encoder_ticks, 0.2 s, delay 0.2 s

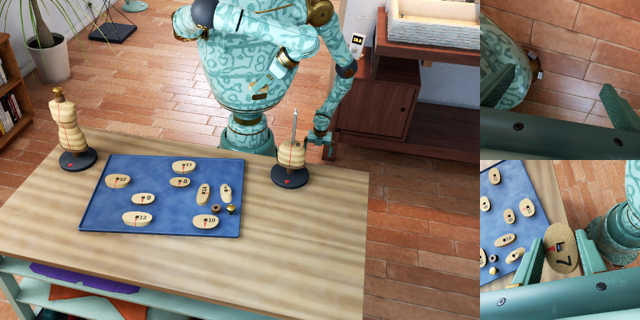R joints 128 3 -115 84 -106 147 134, 386 -86 1139, -35 -54 -77, -84 54 0, 41. L joints 8 38 -103 55 -18 -22 100, 12 358 462, 0 0 -100, 47 88 0, 110. Torso joints 336. Base. Camera 1538 -477 1862, -73 21 -65, 28 96 0
3504,2077,741,3008,841,3721,3568,41,2134,2478,874,2671,1848,1798,3184,110,336,0,0,2048

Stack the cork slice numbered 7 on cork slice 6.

3504,2078,741,3009,841,3721,3568,35,2134,2478,873,2672,1849,1798,3183,110,336,51,32,2049
